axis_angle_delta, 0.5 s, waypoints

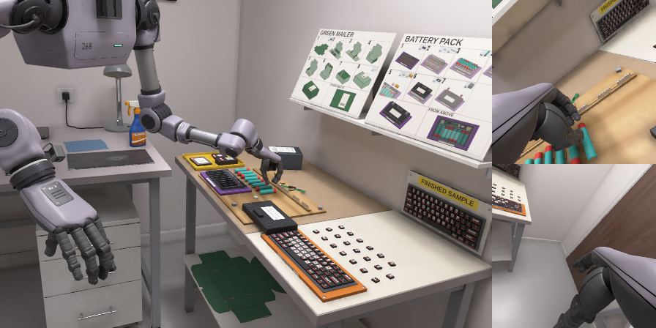R 419 -479 216, 0 0 -100, 100 0 0, 96, tips 15 -12 123, 26 105 124, 5 106 125, -16 106 122, -40 102 103. L 455 420 64, 6 7 -100, -67 -74 -9, 14, tips 15 -32 124, 22 -62 125, 5 -61 126, -11 -40 66, -27 -37 59. Base. Camera 879 -929 593, -35 88 -32, 92 38 6

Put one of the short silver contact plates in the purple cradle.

right position: 0.0 0.0 0.0; rotation: 0.70 0.63 0.33 0.1
left position: 9.7 -1.3 -1.3; rotation: -0.84 0.38 -0.38 1.1; gripper: 1.5; thumb: 0.0 0.1 0.0; index: 0.0 0.0 0.0; middle: 0.0 -0.1 -0.1; ring: 0.0 0.0 0.0; little: 0.0 0.0 0.0
base: 0.0 0.0 0.0
